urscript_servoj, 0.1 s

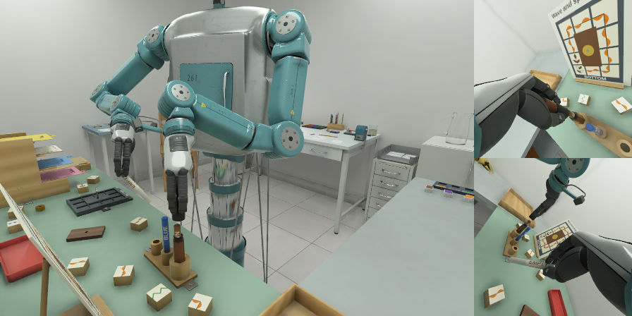R joints 28 49 -66 128 6 -42 38, 374 -80 179, 31 18 -93, 64 68 35, 8, tips 15 35 125, 22 57 125, 5 59 125. L joints 23 10 -37 108 -18 -112 74, 440 166 175, 1 0 -100, -68 -73 0, 19, tips 15 -27 124, 24 -60 125, 6 -62 125. Torso joints 437. Base. Camera 803 512 417, -83 -48 -28, -50 87 1
servoj([0.4900, 0.8561, -1.1495, 2.2287, 0.1054, -0.7376, 0.6596]) # right
rq_move(234) # right
set_thumb([0.015, 0.035, 0.125]) # right
set_index([0.022, 0.057, 0.125]) # right
set_middle([0.005, 0.059, 0.125]) # right
servoj([0.4073, 0.1695, -0.6503, 1.8888, -0.3168, -1.9581, 1.2875]) # left
rq_move(204) # left
set_thumb([0.015, -0.027, 0.124]) # left
set_index([0.024, -0.060, 0.125]) # left
set_middle([0.006, -0.062, 0.125]) # left
set_torso([0.437])
set_base([0.000, 0.000, 0.0000])

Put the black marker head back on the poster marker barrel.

servoj([0.4914, 0.8569, -1.1491, 2.2315, 0.1071, -0.7399, 0.6595]) # right
rq_move(255) # right
set_thumb([0.018, 0.047, 0.121]) # right
set_index([0.021, 0.048, 0.122]) # right
set_middle([0.005, 0.057, 0.125]) # right
servoj([0.4162, 0.1401, -0.6536, 1.8332, -0.3491, -1.9886, 1.3719]) # left
rq_move(244) # left
set_thumb([0.015, -0.038, 0.121]) # left
set_index([0.023, -0.056, 0.123]) # left
set_middle([0.006, -0.055, 0.122]) # left
set_torso([0.436])
set_base([0.000, 0.000, 0.0001])
